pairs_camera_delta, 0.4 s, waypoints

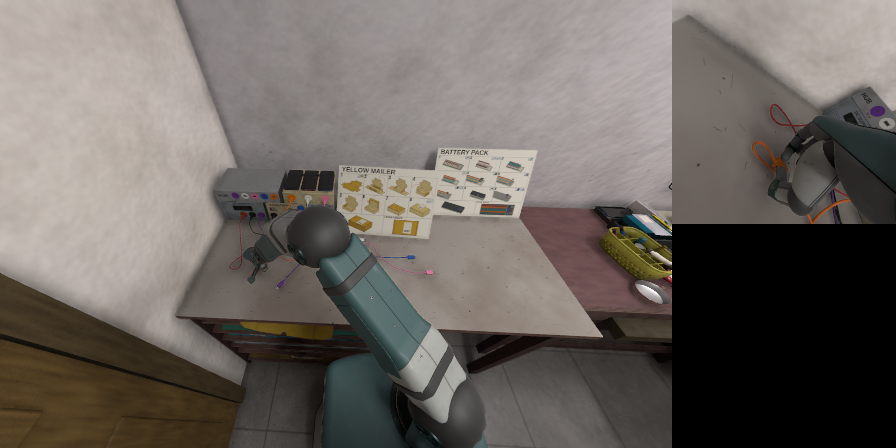R -292 164 860, 6 61 79, -82 -42 39, 5, tips 17 33 106, 18 59 109, 7 46 62. Base. Camera 757, 0 -68 -74

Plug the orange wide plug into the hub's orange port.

position x=+23 y=-13 z=+29 rotation rx=+0.0 ry=+2.0 rz=+2.2 grip=-5 thumb thumb_x=+0 thumb_y=+2 thumb_z=-2 index index_x=+1 index_y=-7 index_z=-4 middle middle_x=+0 middle_y=-1 middle_z=+1 | base forward=+0 left=+0 turn_left=+0.0
